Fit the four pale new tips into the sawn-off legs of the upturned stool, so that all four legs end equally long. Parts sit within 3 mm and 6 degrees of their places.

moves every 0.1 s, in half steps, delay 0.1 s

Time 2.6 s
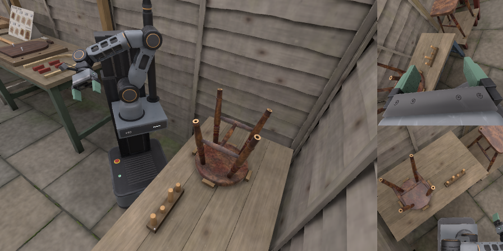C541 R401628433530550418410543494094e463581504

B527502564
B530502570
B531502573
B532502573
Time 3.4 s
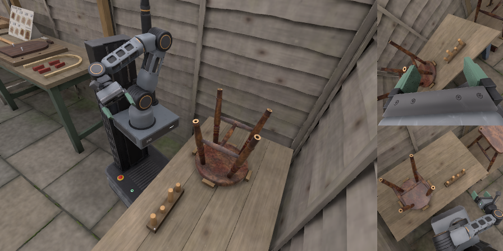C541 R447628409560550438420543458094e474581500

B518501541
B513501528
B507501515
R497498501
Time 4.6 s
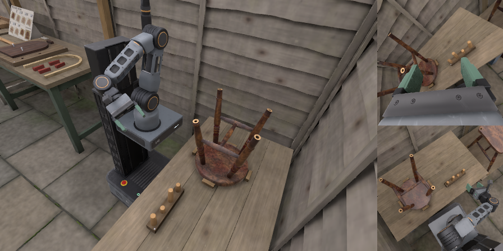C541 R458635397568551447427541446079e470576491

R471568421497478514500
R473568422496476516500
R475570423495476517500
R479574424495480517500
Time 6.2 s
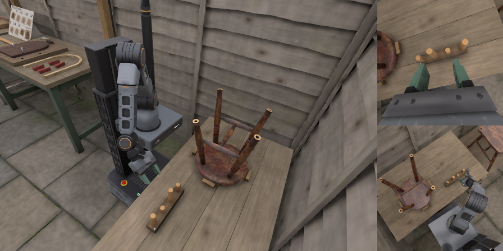C541 R480691375552576462439503421053e454579437

R568544508500502504500
R548542494
R527532487
R511518489
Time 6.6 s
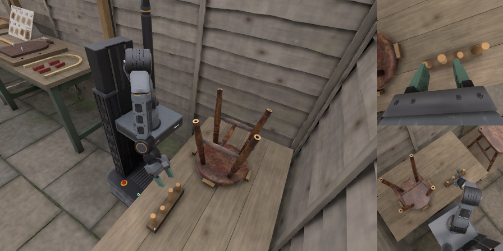C541 R492700376549578461438500422053e462582432

hold
hold
hold
hold
R508520490
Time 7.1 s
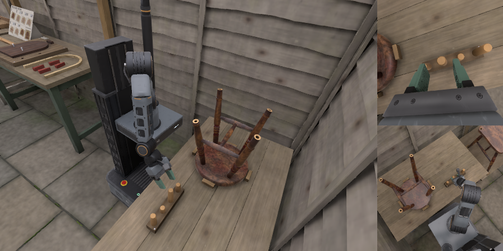C541 R493701375549578461438500422053e463584429

R518542482
R525554476
R527554476
R523546481
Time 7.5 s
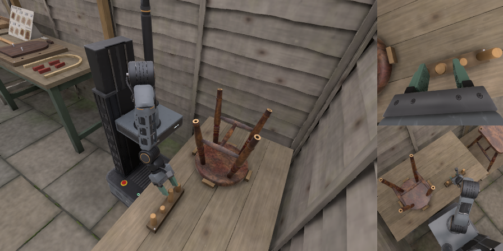C541 R498712371549578461438501422053e467593418

R516534487500500500483
R507518492
R503508497
hold
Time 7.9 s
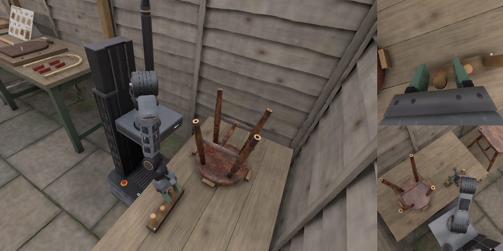C541 R500717369549578461438501422053e469597415

R500500500
R500500500500500500460
R500500500500500500465
hold
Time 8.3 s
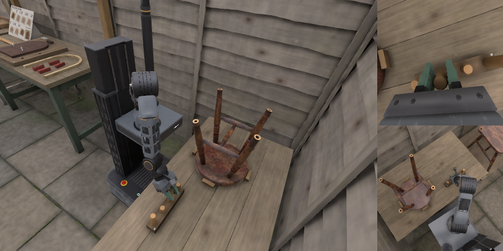C541 R500717369549578461438500422026e469597414

hold
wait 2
R500484500
R500466500
R499450502
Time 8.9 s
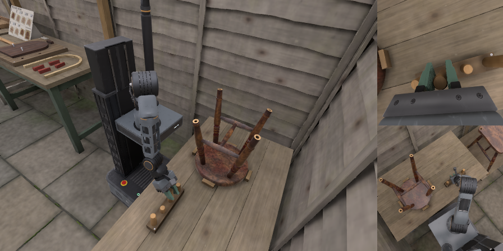C541 R500716369549578461438501422025e469596415

R500438504
R501420513498498499500
R503406525499492497500
R506400537498486495500
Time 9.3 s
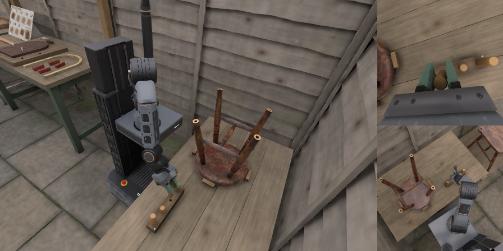C541 R501699371550577461439500421025e465583431

R508402544497482492500
R509408551497478492500
R511410558497472492500
R514412562497468490500
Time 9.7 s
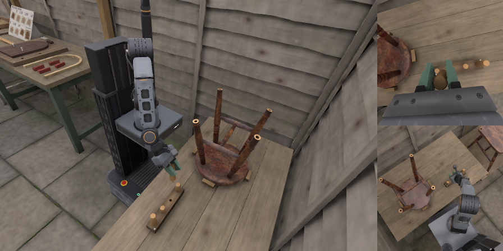C541 R502680379558574466448501414025e461576447

R513414564497466490500
R514420562499464493500
R515426558499464493500
R515432554499464493500
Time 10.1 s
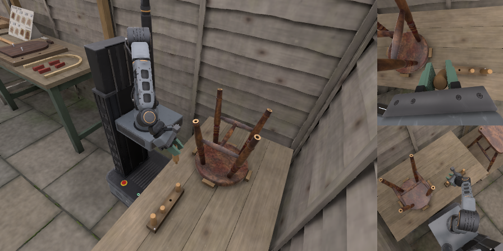C541 R505662392569569480471501404025e456572467

R511434552497462492500
R512438550497462492500
R511440548498462495500
R511440548498464495500
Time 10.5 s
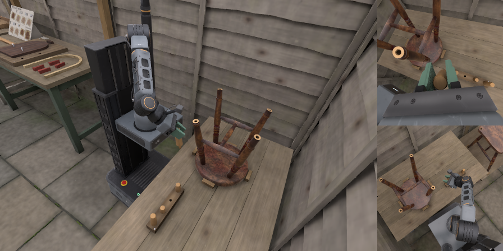C541 R507647404576565498497499400025e454573478

R510438549499464493500
R510430554500468494500
R510428554500474496500
R507442546499484497500
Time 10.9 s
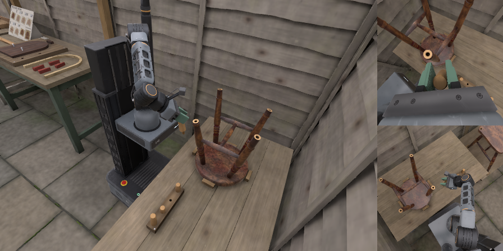C541 R509633415576562516522498403025e452574485

R505460530
R503480514
hold
R500498500
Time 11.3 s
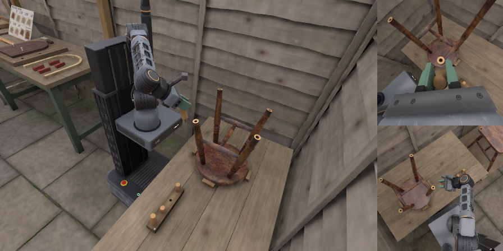C541 R511624422576562521529497404025e449575491

hold
hold
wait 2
R515498506
R532494511501498498500
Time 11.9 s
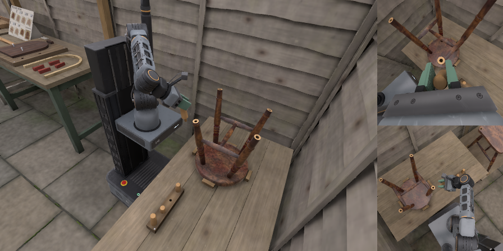C541 R511624422576562521529497404025e449575491

R540494514
R537498515502500501500
R531502513
R522506509
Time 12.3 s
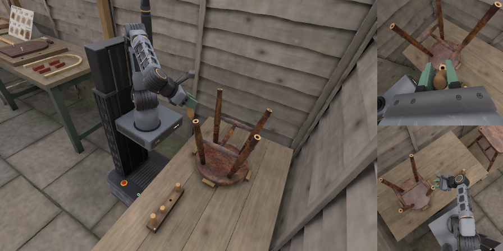C541 R519623425575562522530498405025e446575490

R513510505501500498500
R507512503
R506512500
R504514500
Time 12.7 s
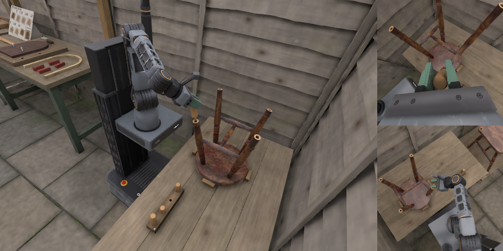C541 R522625426576561522530498404025e446575489

R502516501
R502518501
hold
hold
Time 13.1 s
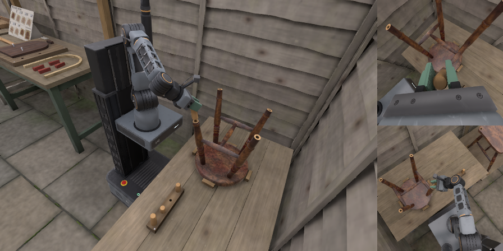C541 R523628426576561522530498404025e446575488

R500500500
hold
hold
R502510501
R504520500
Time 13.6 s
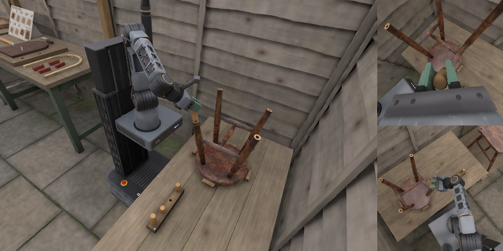C541 R523629426576561522530498405025e446575487

R506522500
R504518502
R502508501
hold
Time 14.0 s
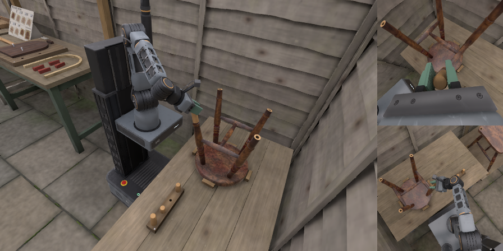C541 R524633427576561522530498404025e447574486

hold
R502504501500500500527
R500502500
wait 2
R500500500
hold
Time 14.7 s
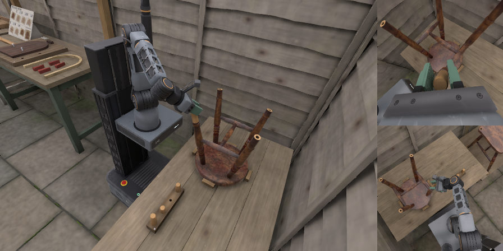C541 R524633427576561522530498404036e447574486

hold
hold
hold
hold
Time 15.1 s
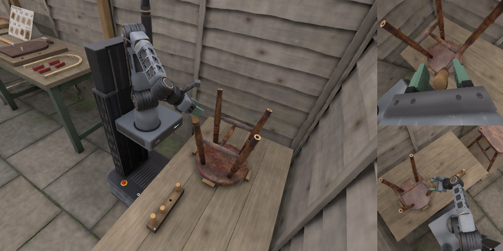C541 R524633427576561522530498404052e447574486

hold
hold
R484486496
R467472491
R443466481499502502500
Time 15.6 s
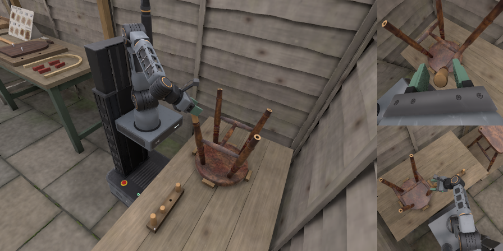C541 R520630426576561522530498404052e447575488

R423472471499504502500
R413494460500508500500
R413522454500514500500
R422546447502522501500
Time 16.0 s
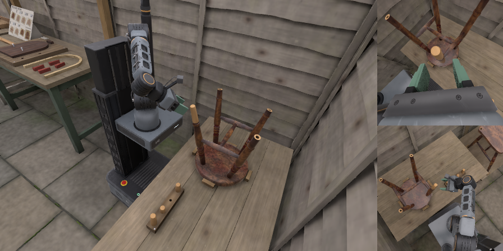C541 R504627419577561518525498403052e451575491

R435562443501530503500
R445574439501534503500
R455578436502534501500
R464582429500536500500
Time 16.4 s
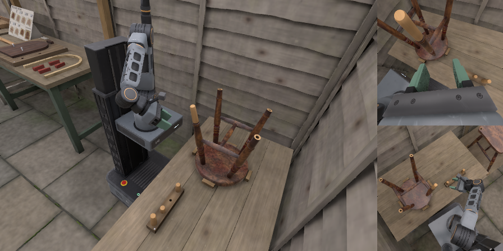C541 R491641406579561501503499400052e456573484

R474582427499536502500
R479580424501538503500
R483580420501538503500
R488576417499538502500
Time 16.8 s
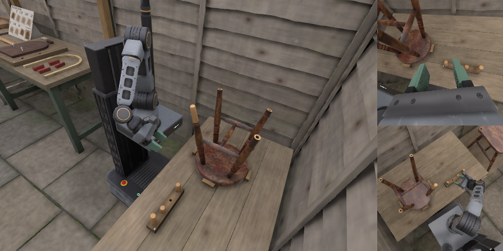C541 R485660388576562478473500404052e455572462

R491574416500538500500
R490570418500536500500
R490570418501536503500
R490570418501538503500
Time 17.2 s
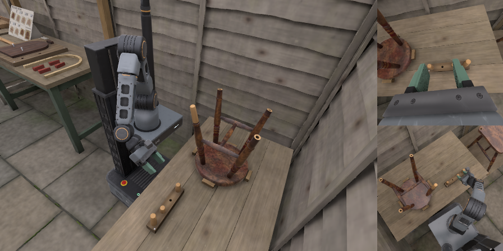C541 R483674373568562461451500413052e453575447

R487572421500538500500
R483578426500536500500
R482584432499532502500
R485586440501524503500
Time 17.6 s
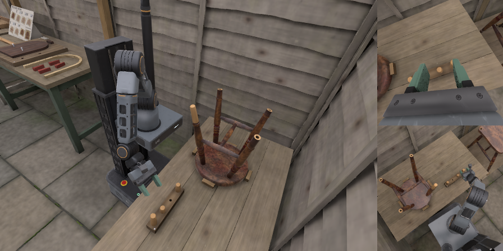C541 R480690356556562445430500429052e454584429

R491584449502516501500
R497568464500510500500
R505548478
R506524491
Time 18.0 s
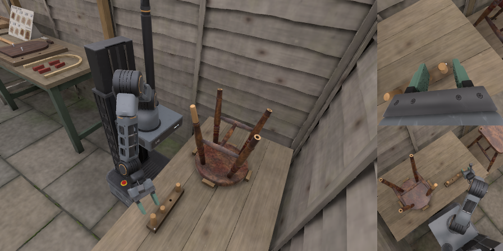C541 R478706346549563440423500437052e454596413

R502510496
hold
hold
hold
R507518494
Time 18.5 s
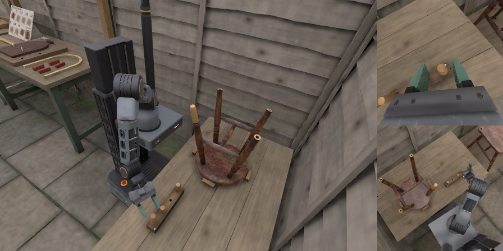C541 R479708345549563440422500437052e455599411

R514536486
R516546481
R516548481
R515542484
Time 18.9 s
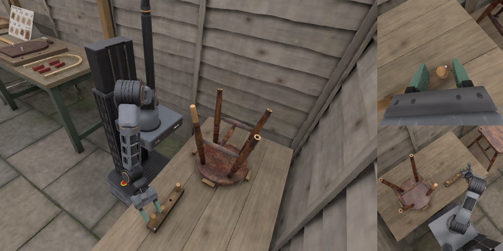C541 R482716342549563440423500437052e457607405

R511530489500500500484
R505516493
R502506496
hold
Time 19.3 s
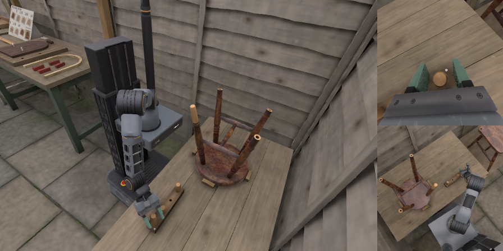C541 R483722340549563440422500437052e458611402

hold
R500500500500500500460
R500500500500500500464
hold
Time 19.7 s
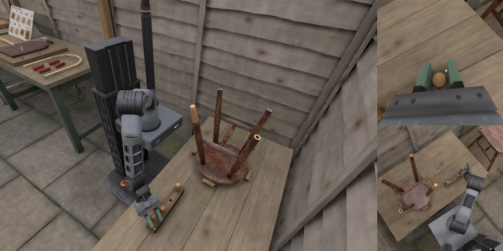C541 R483722340549563440422500437026e458611402

hold
hold
hold
R500484500
R502466501
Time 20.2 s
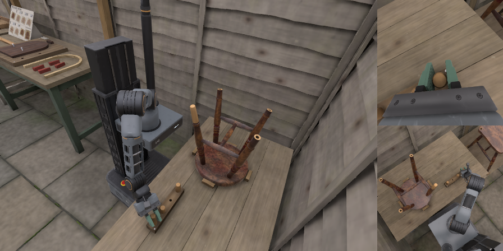C541 R483721340549563440422500437025e458611402

R502448501
R507438505
R520424515500496500500
R536412523500494500500
